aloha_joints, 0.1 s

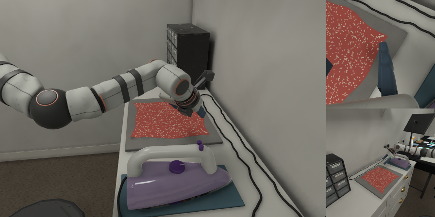R joints 17 68 73 75 -59 162, 496 -572 123, 68 -4 -73, -2 -100 3, 96. Torso joints 718. Camera -26 -838 459, 68 55 -48, 62 -78 -1
[0.304, 1.194, 1.271, 1.307, -1.024, 2.834, 1.00, 0.718]

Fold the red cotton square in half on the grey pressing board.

[0.288, 1.176, 1.260, 1.285, -0.988, 2.921, 1.00, 0.718]
